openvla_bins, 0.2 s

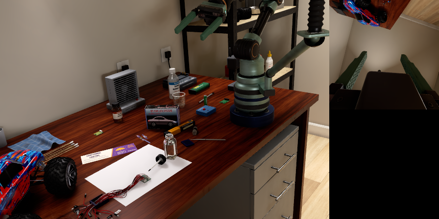R 77 -226 949, -59 66 -46, 78 33 -53, 80. Camera 579, -10 -92 -38

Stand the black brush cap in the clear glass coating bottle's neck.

128 128 128 128 128 128 255
